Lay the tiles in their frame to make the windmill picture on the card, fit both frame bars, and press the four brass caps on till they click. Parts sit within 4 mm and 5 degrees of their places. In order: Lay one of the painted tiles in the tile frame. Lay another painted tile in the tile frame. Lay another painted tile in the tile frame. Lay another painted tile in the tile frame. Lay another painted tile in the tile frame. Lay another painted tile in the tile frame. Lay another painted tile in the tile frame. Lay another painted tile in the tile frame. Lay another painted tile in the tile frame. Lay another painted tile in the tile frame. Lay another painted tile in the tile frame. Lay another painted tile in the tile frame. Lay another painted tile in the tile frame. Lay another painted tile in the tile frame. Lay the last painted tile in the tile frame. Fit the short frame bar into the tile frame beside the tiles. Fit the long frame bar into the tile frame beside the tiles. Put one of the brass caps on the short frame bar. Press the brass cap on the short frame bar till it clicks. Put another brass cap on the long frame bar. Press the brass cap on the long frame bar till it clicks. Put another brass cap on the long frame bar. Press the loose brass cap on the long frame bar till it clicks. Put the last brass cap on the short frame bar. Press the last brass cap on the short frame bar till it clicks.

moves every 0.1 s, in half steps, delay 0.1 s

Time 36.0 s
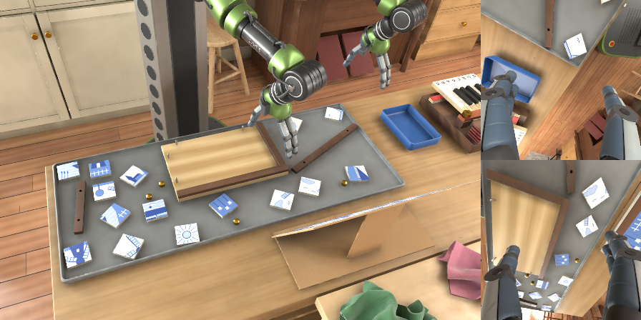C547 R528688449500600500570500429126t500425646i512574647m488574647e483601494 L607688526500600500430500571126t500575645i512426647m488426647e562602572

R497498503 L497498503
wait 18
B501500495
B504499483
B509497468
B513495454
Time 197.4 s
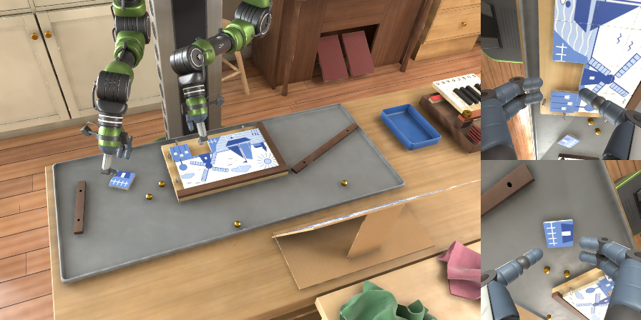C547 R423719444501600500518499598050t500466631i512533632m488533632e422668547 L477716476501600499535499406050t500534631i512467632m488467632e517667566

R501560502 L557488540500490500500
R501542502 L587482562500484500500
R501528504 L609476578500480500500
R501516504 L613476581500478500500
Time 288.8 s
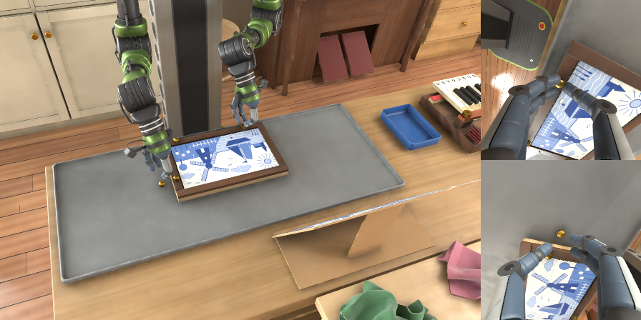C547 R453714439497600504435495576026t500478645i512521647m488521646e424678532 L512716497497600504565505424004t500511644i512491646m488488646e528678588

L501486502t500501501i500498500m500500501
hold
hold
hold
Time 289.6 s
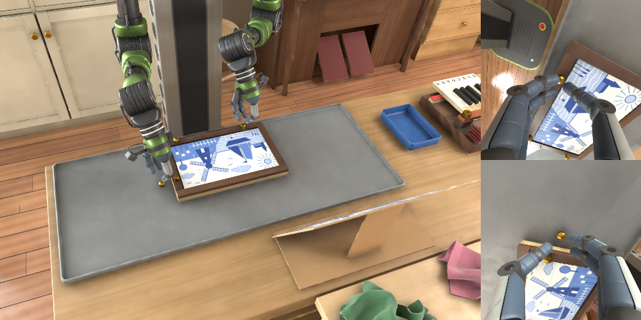C547 R453721439497600505435494576026t500478645i512521647m488521646e424678533 L512714497497600504565505424006t500512645i512489646m488488647e528678587

hold
R501500502
hold
R501504502
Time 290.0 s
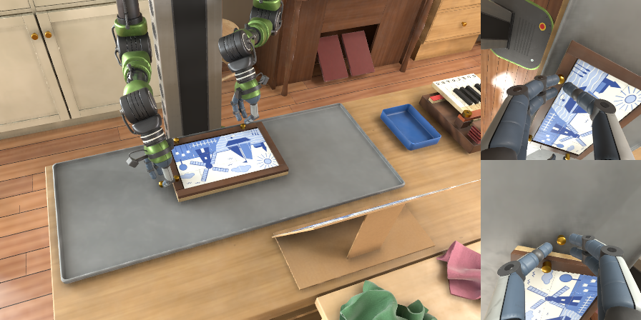C547 R453723439497600504435495576026t500478645i512521647m488521646e424678533 L512714497497600504565505424006t500512645i512489646m488488647e528678587

R501518502
R501528504
R501528502
R499518503498500501500t500504500i500494500m500493500
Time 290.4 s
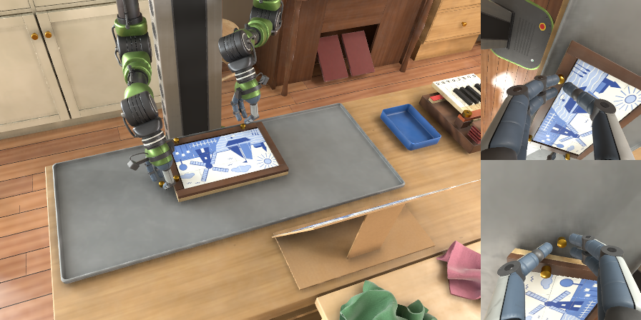C547 R453727439497600504435495576026t500478645i512521647m488521646e424678534 L512714497497600504565505424006t500512645i512489646m488488647e528678587

R499510503m500490500
Rt500504500i500494500m500495500
Rt500504500i500494500m500495500
Rt500504500
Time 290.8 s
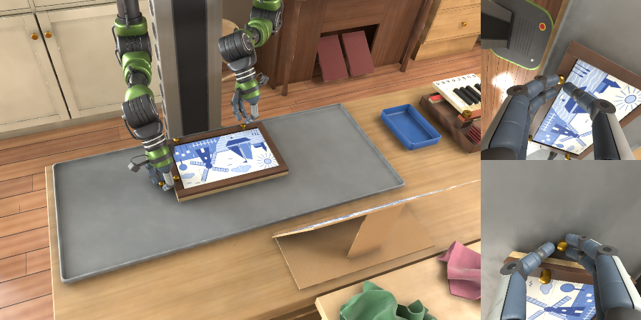C547 R453728439497600503435495576015t500482645i512514647m488514647e424678534 L512714497497600504565505424006t500512645i512489646m488488647e528678587

Rt500504500
R499498503t500501500i500498499
R499488503t500505498i500495498m500495498
R499466503t500508497i500492497m500493497
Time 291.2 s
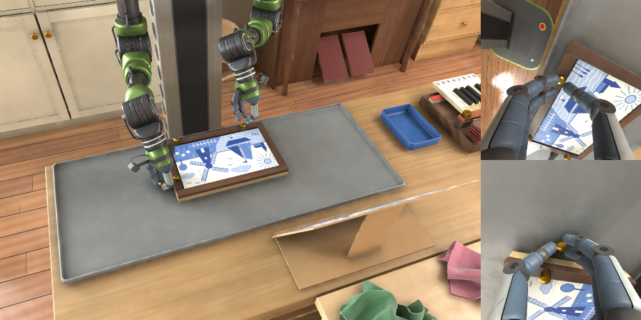C547 R453728439497600504435495576009t500485645i512511646m488511646e424678534 L512714497497600504565505424006t500512645i512489646m488488647e528678587

R501436502t500508496m500493497
R502424508t500507497
R504436518
R507460542t500507498i500493497m500494498
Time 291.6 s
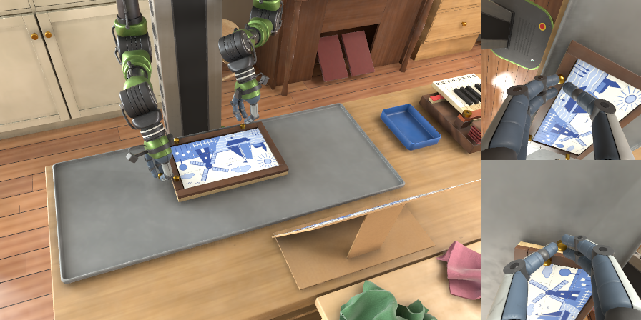C547 R453716440497600503435495576006t500487644i512510646m488510646e424678534 L512714497497600504565505424006t500512645i512489646m488488647e528678587

R514486575502502499500
R518500601
R522502613
R519498599
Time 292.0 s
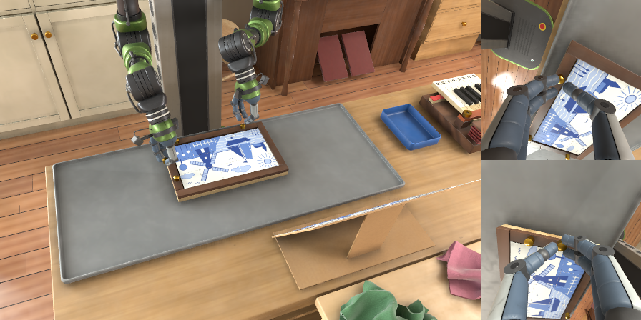C547 R456715456497600504436495577006t500487644i512509646m488510646e420678547 L512714497497600504565505424006t500512645i512489646m488488647e528678587

R512494570500498500500t500506498i500494498m500495498
R506492538t500505498i500495498
hold
Rm500496498
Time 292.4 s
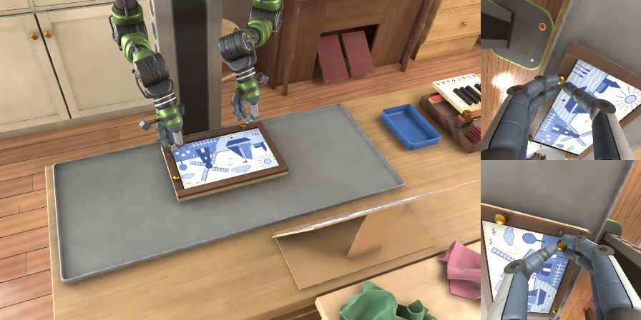C547 R458714465497600504435495576006t500487644i512510646m488510646e417677554 L512714497497600504565505424006t500512645i512489646m488488647e528678587

Rt500505498
hold
Rm500496499
R496502499
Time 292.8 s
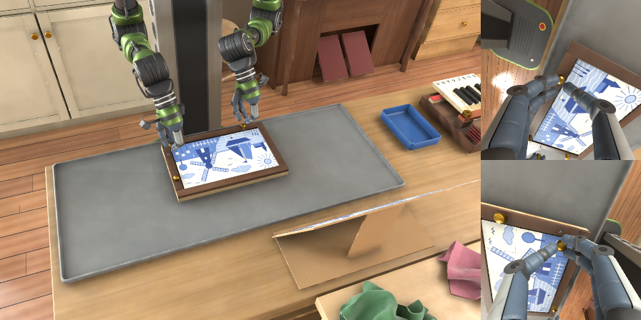C547 R458714465497600504435495576006t500487644i512510646m488510646e417677554 L512714497497600504565505424006t500512645i512489646m488488647e528678587

R490508495
R486514490
R486516490500502500500
R489516493
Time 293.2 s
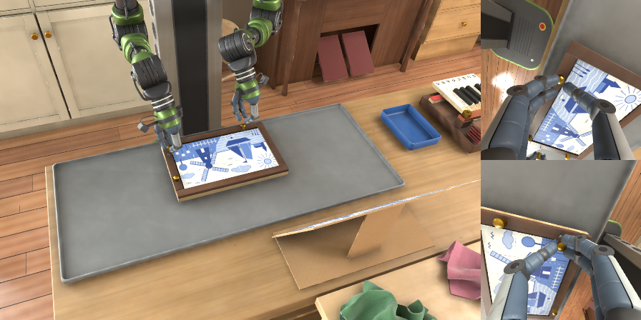C547 R456716463497600504435495576006t500487644i512510646m488510646e417677554 L512714497497600504565505424006t500512645i512489646m488488647e528678587

R495514497
R498510501
R499506503
R499504503
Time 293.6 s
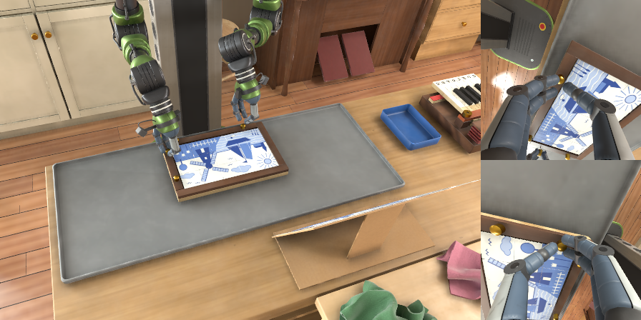C547 R455718463497600504436495576006t500487644i512510646m488510646e417677554 L512714497497600504565505424006t500512645i512489646m488488647e528678587

R499504503
R501504502
R501506502
R501506502
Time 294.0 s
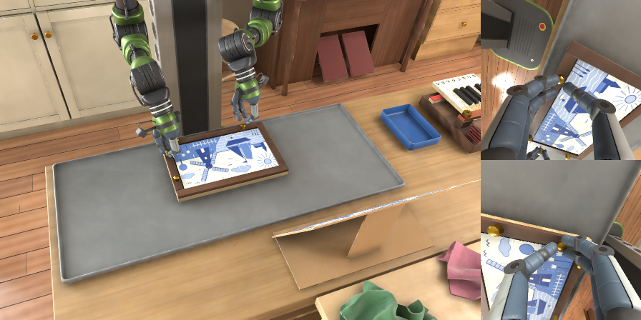C547 R455719463497600504436495577006t500487644i512510646m488510646e417677554 L512714497497600504565505424006t500512645i512489646m488488647e528678587

R499506503
R499504503
R499504503
Rt500502499i500497499m500498499
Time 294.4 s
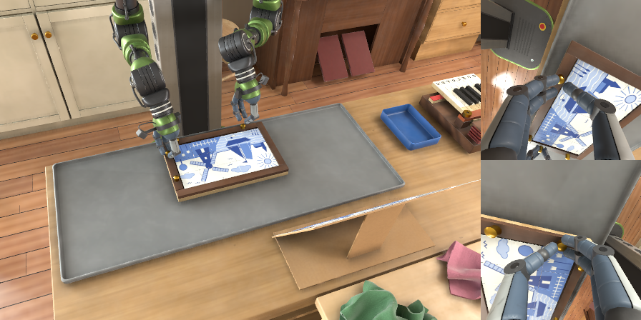C547 R455721463497600504436495577006t500487644i512510646m488510646e417677554 L512714497497600504565505424006t500512645i512489646m488488647e528678587

R501498502t500501500i500499500m500499500
Rt500499500i500502500m500502500
R501496502t500498500i500503500m500503500
R500492500t500496500i500504500m500504500
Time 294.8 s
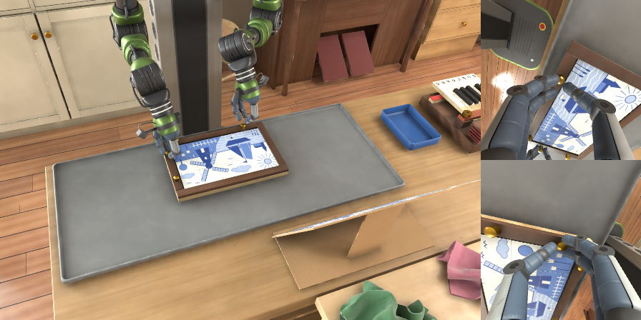C547 R455720463497600504436495577009t500485645i512511646m488511646e417677554 L512714497497600504565505424006t500512645i512489646m488488647e528678587

R501484502t500494500i500508500m500508500
R499480503
R499478503t500498500
R500482500
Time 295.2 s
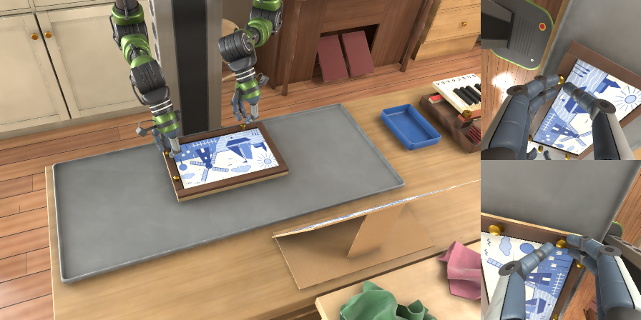C547 R455718463497600504436495576021t500480645i512518646m488518646e417677554 L512714497497600504565505424006t500512645i512489646m488488647e528678587

R501488502
hold
hold
hold
R499498503495500497500t500503500i500496500m500496500
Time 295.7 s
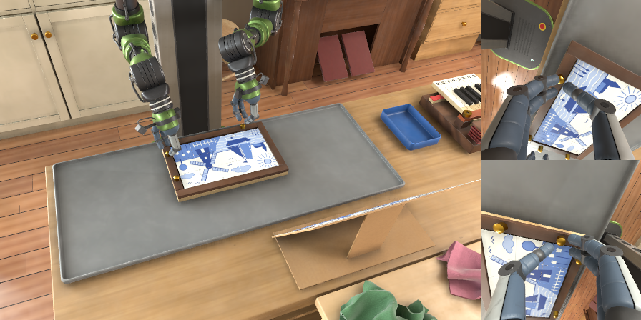C547 R455716463497600504436495577022t500480645i512519646m488519646e418677553 L512714497497600504565505424006t500512645i512489646m488488647e528678587

R497496503492500494500
R497496505492500494500t500503500i500496500m500496500
R499498503t500503500i500496500m500496500
R499502503t500503500i500496500m500496500
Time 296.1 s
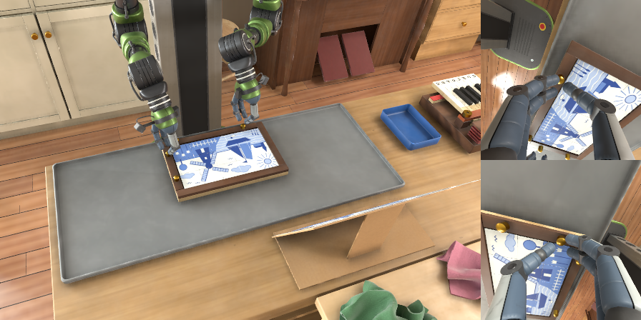C547 R455716463500600500436500577015t500483645i512515646m488515646e417677556 L512714497497600504565505424006t500512645i512489646m488488647e528678587

R499506503t500503500i500496500m500496500
R501510502t500503501i500496500m500496500
R501512502t500503501i500496500m500496500
R501514502t500504500i500496500m500496500
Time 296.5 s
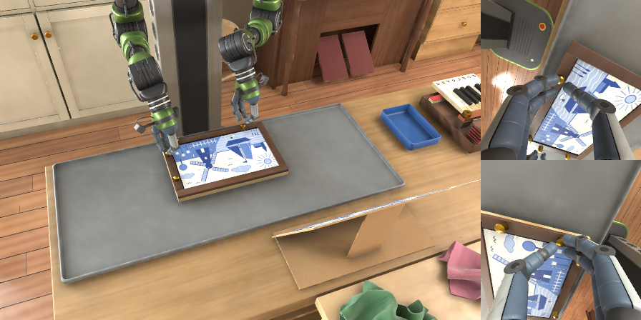C547 R455717463500600500436500577006t500487645i512510646m488510646e417677557 L512714497497600504565505424006t500512645i512489646m488488647e528678587

R499514503t500505500i500495500m500496500
R499514503t500505500i500495500m500496500
R499514503t500501500i500500499m500500499
R499516503t500502499i500499499m500499499
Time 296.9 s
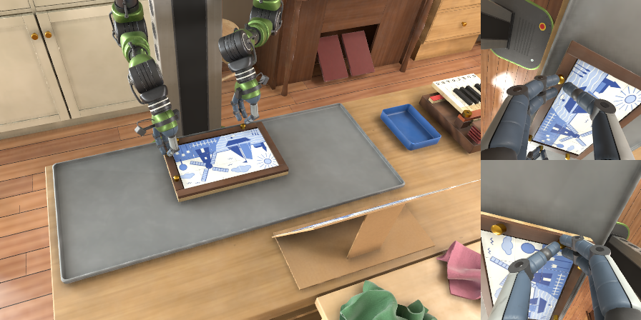C547 R455719463500600499436500577000t500490646i512507647m488508647e416677557 L512714497497600504565505424006t500512645i512489646m488488647e528678587

R499516504
hold
R497510505
R497500505
R499488503
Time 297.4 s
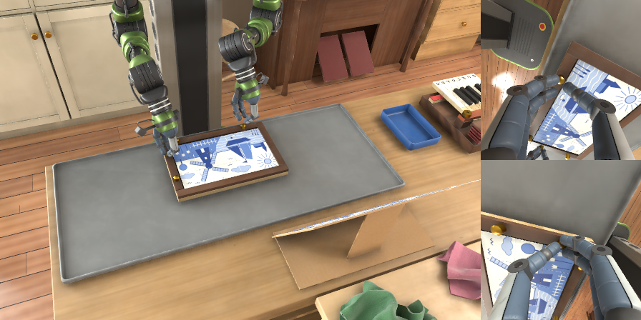C547 R455719463500600499436501577000t500491645i512507646m488508646e416677557 L512714497497600504565505424006t500512645i512489646m488488647e528678587

R501484502506500504500t500499500i500501500m500501500
R504484499509500508500t500495500i500507501m500506501
R504488499t500491501i500510501m500510501
R501492497i500509500
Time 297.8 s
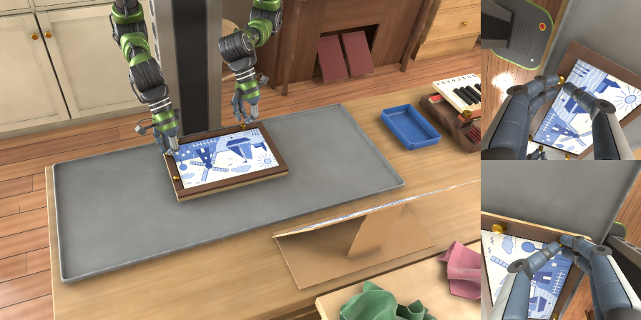C547 R455717463497600503436496577006t500488645i512510646m488511646e417677554 L512714497497600504565505424006t500512645i512489646m488488647e528678587

Rt500495500
R499502503i500503500
R499510503
R499518503
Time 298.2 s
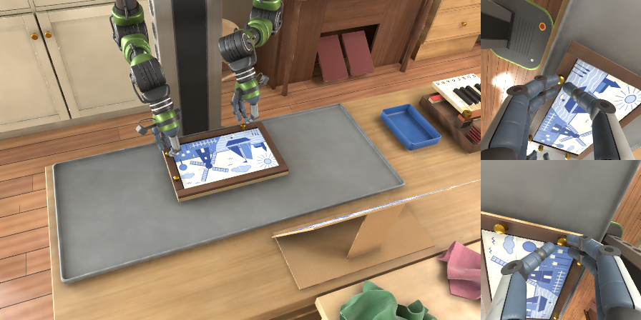C547 R455717462496600504436495577019t500481645i512517646m488517647e417677554 L512714497497600504565505424006t500512645i512489646m488488647e528678587

R501520502
R501518502
hold
R499506503t500504500i500496500m500495500
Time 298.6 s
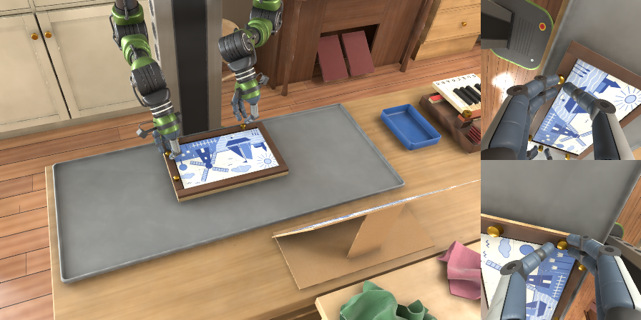C547 R455720462496600504436495577019t500481645i512517646m488517647e417677554 L512714497497600504565505424006t500512645i512489646m488488647e528678587

R499504503t500505500i500495500
Ri500495500m500495500
Rt500501500i500499500m500498500
R499502503t500502499i500498499m500497499
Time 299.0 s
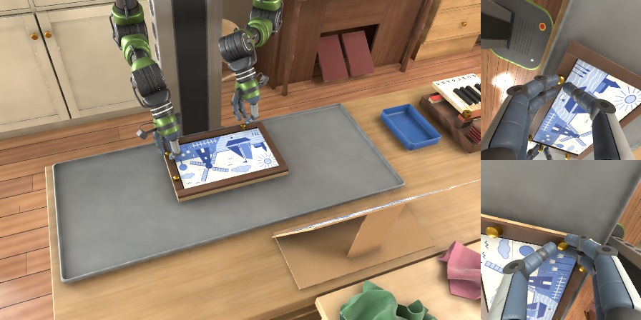C547 R455721462497600503436495577010t500486645i512513646m488513647e417677554 L512714497497600504565505424006t500512645i512489646m488488647e528678587

R499500503
Rt500503499i500498499m500497498
R501496502m500497499
R501492502
R500488500
R500484500
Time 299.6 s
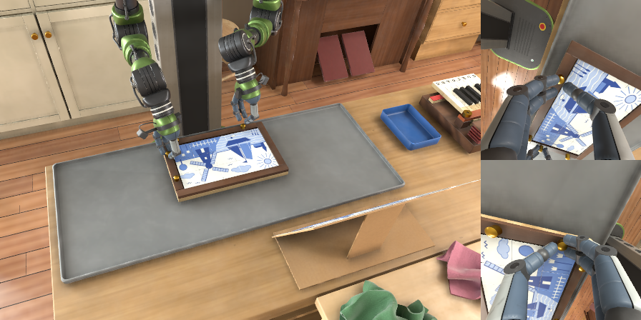C547 R455720462496600504436495577008t500487645i512512646m488511646e417677554 L512714497497600504565505424006t500512645i512489646m488488647e528678587

R501478502
R499472503
R499472503i500499500
R499476503t500499501i500500501m500502501
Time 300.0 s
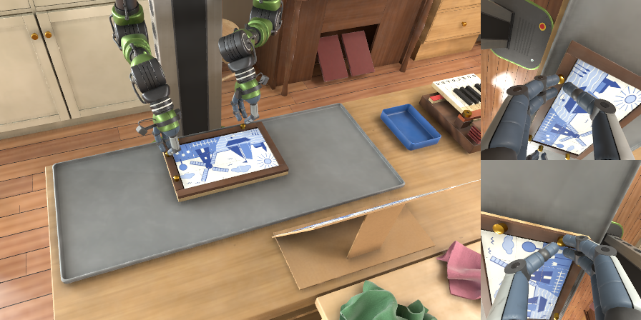C547 R455716462496600503436495577006t500488644i512511646m488510646e417678553 L512714497497600504565505424006t500512645i512489646m488488647e528678587

R501484502t500500501i500500501m500499500
Rt500501500i500499500
Rt500500501i500500501m500501500
Ri500500501
